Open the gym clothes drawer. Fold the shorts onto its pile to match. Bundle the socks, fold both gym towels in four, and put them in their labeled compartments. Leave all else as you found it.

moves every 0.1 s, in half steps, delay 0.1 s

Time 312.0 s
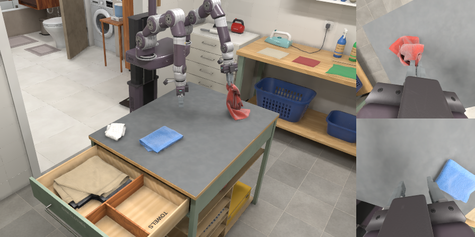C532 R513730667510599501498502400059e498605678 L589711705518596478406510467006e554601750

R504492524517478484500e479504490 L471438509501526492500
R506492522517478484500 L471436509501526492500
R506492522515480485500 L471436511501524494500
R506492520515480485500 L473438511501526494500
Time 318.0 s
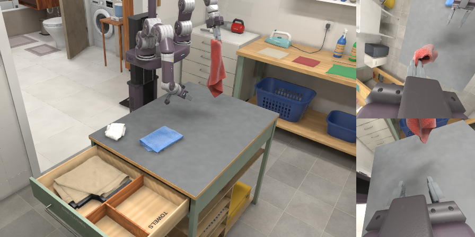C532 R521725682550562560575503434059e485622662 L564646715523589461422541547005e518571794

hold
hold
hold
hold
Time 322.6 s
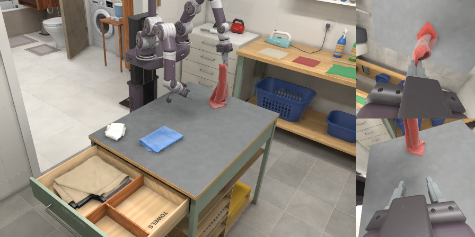C532 R526726685552566553573498431056e488620666 L586695747517598488419521554005e545580777

R540510536472510503497
R539512534472512501500
R539512534472512501500
R539512532474512504500
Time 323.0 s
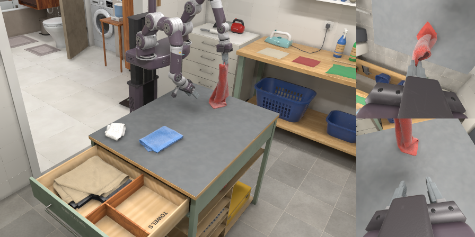C532 R535729692555576536567485428053e497616678 L586695748517598488419521554005e545580777

R539514532477512508497
R537516533481516512500
R537516533483518516500
R537518533486518517500
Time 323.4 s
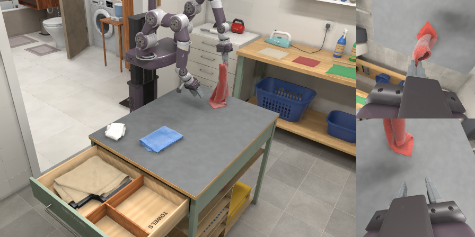C532 R544732699553583517562477425050e505615694 L586695748517598488419521554005e545580777

R537518533486518517500
R535520531483518516500
R535522529485518515497
R533524531490514519500
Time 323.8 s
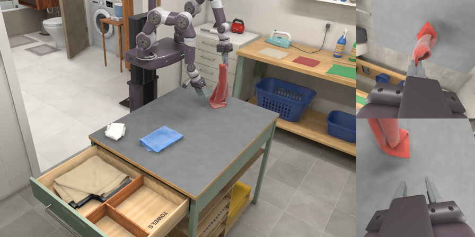C532 R552736706543590502555475420050e511616710 L586695748517598488419521554005e546580777

R533526531496510520500
R533530531502508520500
R531530529504506518500e562522516 Le502502500
R518518518503504512500e553510509 Le500500500
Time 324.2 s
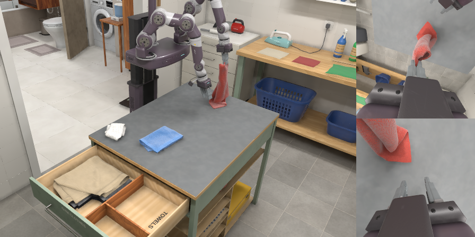C532 R559742713530595496551480417047e517622719 L586695748517598487419521554005e546580777

R505506508e528500501 Le500500500
Re516496498 Le500500498
R498496500e516494498 Le502500502
R500496500e518494496 Le502502500
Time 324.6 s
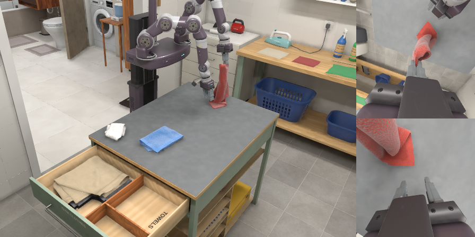C532 R562745715524597496551484415047e526623720 L586695748517598487419521554005e545580777

Re516496497 Le502502500
hold
Re512498497 Le500500500
R498498500500500500497
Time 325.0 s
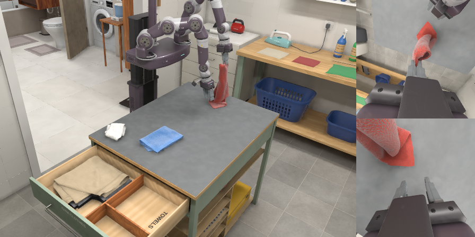C532 R562745715524597496551484415047e528622720 L586695748517598487419521554005e545580777

R500504504500500502500
R507510507502500504500
R511514509503502508500
R513516515503502508500
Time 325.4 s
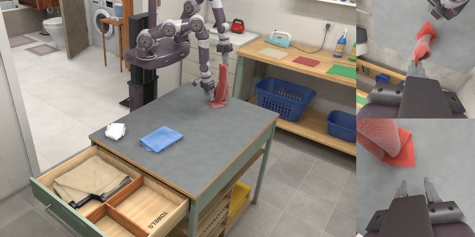C532 R563746716523597497551486415044e530623720 L586695748517598487419521554005e545581778

R513516515503502508500
R513516511501502508500
R513518509501502508500
R509512507
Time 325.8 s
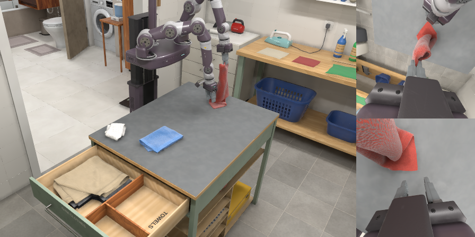C532 R566750719517599499551491414044e532627721 L586695748517598487419521554005e545580778

R502504504500500502500
R498498502
hold
hold
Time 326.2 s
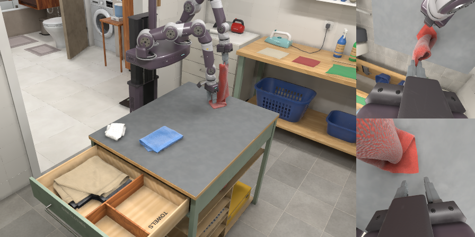C532 R567752720514599499551492414044e533630722 L586695748517598487419521554005e545580778

R503506508502502500500
R511514515504504502500
R520524522506504501500
R525530528508504501500
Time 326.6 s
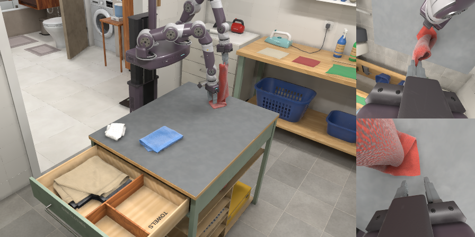C532 R569754722513599501549494413044e534632723 L586695748517598487419521554005e545581778

R518532524508504501500
R509528515508504501500
R505528508
R500526504
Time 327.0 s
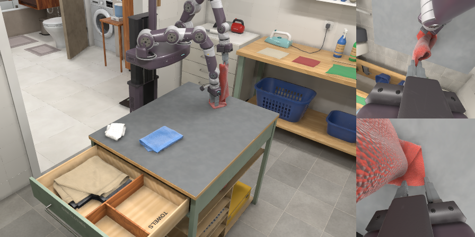C532 R573761726512599506547500412044e535640724 L586695748517598487419521554005e545580778

R498522502
R498512500
R498506500500500498497
R498506500500500498509
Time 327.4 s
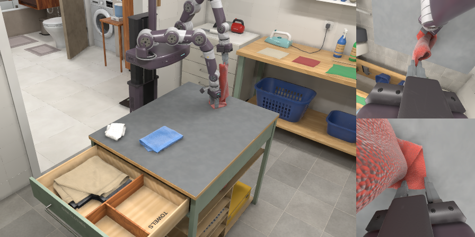C532 R573764726512599506547500412044e536644724 L586695748517598487419521554005e545580778

hold
hold
hold
hold
hold
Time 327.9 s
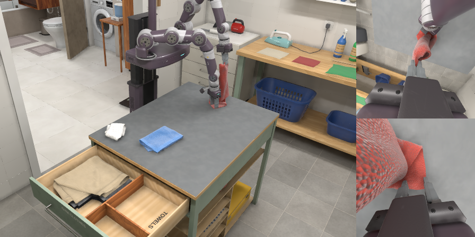C532 R573764726512599506547500412043e536644724 L586695748517598487419521554005e545581777

hold
hold
R498506500500500500494
hold
hold
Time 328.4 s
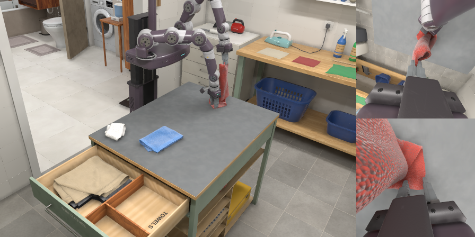C532 R573764726512599506547500412037e536644724 L586695748517598487419521554005e545581777

hold
R498504500500500500494
hold
R496506498500500498494
hold
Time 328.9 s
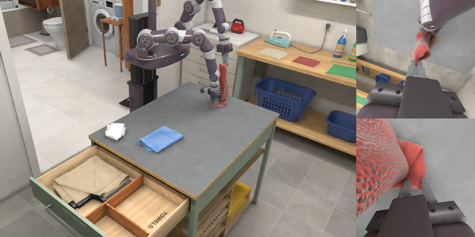C532 R573764726512599506547500412032e536645724 L586695748517598487419521554005e545581777

R496504500500500500493
hold
R496506498500500500494
hold
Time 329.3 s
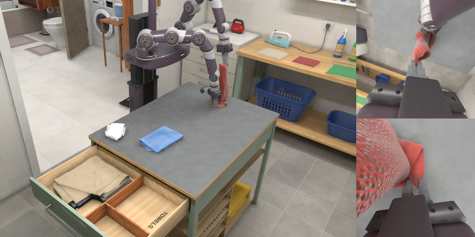C532 R573764726512599506547500412019e536644724 L586695748517598487419521554005e545581777

R496504500500500500493
R496506498500500500493
hold
hold
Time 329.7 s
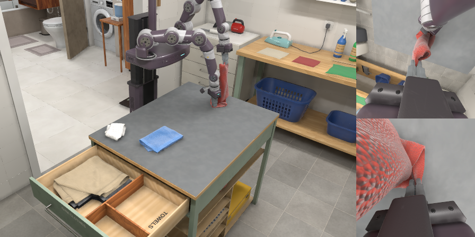C532 R573764726512599506547500412006e536644724 L586695748517598487419521554005e545581777

hold
hold
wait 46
R496498498
R496490498 L498498500
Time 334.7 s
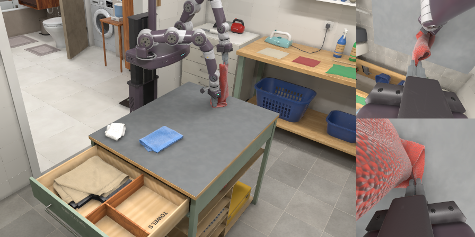C532 R573764726512599507547500412006e536645724 L586695748517598487419521554005e545581777

R496478498 L498500500
R494464497 L498500502
R491452495498500500500 L496502504
R487446491496498500500 L498502504500500498500
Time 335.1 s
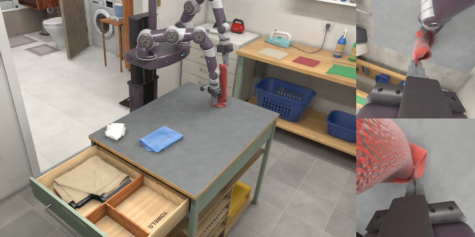C532 R573759726512599506547500412005e535640724 L586696748517598487419521554005e546581777

R484438483494494501500 L498506504
R480432478492494501500 L499508506
R477426474492494503500 L499510506
R475424472492494503500 L498510504500500498500
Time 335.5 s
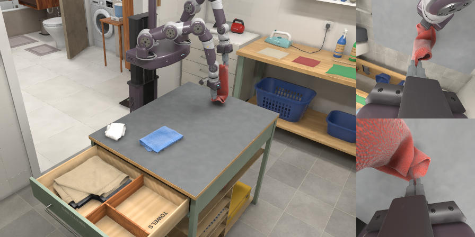C532 R570746722512599502550496413005e533628723 L587697749517598487419522554005e547581777

R473424472494494501500 L498512502500500496500
R473424470494492499500 L496514502
R471424469496492498500 L496518502498500498500
R471424467498492496500 L498520502498500496500
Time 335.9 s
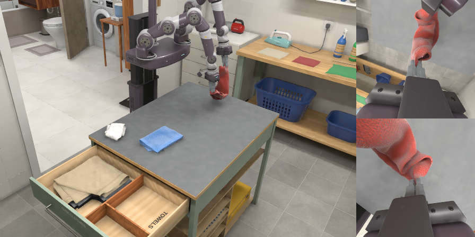C532 R565730716512599499554492416005e526613721 L587700750519597487419523554005e548583776

R471422467498494496500 L498522502
R471422467496494496500 L496524502500500496500
R473424468496492496500 L496524502498500496500
R475428474498492496500 L496522504498500496510
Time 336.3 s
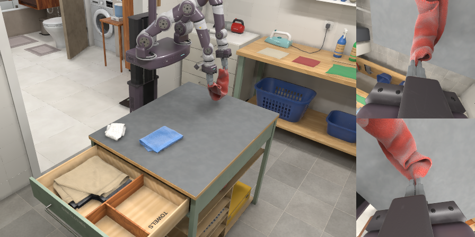C532 R559714710516599497557489419005e516599717 L587706750521597485419526553005e552585774

R482440482498494498500 L500516502494502499500
R489454487498496498500 L496512500490504503500
R491462491498498498500 L494512499489504507500
R493458493498498498500 L494512499487504509519
